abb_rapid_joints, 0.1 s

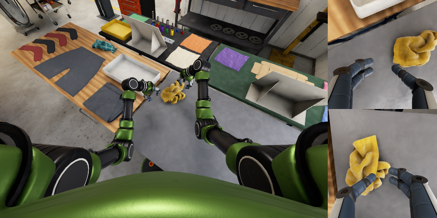R joints -1 26 89 34 -90 121, 657 -153 932, 9 -3 -100, -41 -91 -1, 27, tips 0 -23 146, 12 22 146, -12 21 146. L joints -5 10 106 44 -82 129, 567 73 917, 12 -22 -97, 44 -86 25, 40, tips 0 29 145, 12 -28 147, -12 -28 147. Torso joints 623. Base. Head 0 62. Camera 99 -1 1609, 47 0 -88, 0 -100 0
T_ROB_R: MoveAbsJ [-1.1,25.9,89.2,33.8,-90.1,121.3], vmax, fine, tool0;
T_ROB_R: g_MoveTo 27.2;
T_ROB_R: Set_thumb [0.0,-22.9,145.6];
T_ROB_R: Set_index [11.5,21.7,146.1];
T_ROB_R: Set_middle [-11.5,21.2,146.1];
T_ROB_L: MoveAbsJ [-5.0,10.0,105.7,44.1,-81.6,129.3], vmax, fine, tool0;
T_ROB_L: g_MoveTo 40.0;
T_ROB_L: Set_thumb [0.0,29.2,145.3];
T_ROB_L: Set_index [11.5,-28.0,146.6];
T_ROB_L: Set_middle [-11.5,-27.8,146.7];
Set_torso [622.5];
Set_base [0.0,0.0,0.0];
Set_head [0.0,62.0];

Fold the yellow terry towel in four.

T_ROB_R: MoveAbsJ [-0.6,31.9,74.1,34.8,-83.7,112.0], vmax, fine, tool0;
T_ROB_R: g_MoveTo 27.3;
T_ROB_R: Set_thumb [0.0,-22.3,146.0];
T_ROB_R: Set_index [11.5,22.0,146.2];
T_ROB_R: Set_middle [-11.5,21.1,146.2];
T_ROB_L: MoveAbsJ [-7.4,7.9,102.1,46.4,-71.0,127.6], vmax, fine, tool0;
T_ROB_L: g_MoveTo 40.1;
T_ROB_L: Set_thumb [0.0,29.3,145.2];
T_ROB_L: Set_index [11.5,-28.1,146.5];
T_ROB_L: Set_middle [-11.5,-27.4,146.6];
Set_base [0.2,0.0,0.0];
Set_head [0.1,62.0];
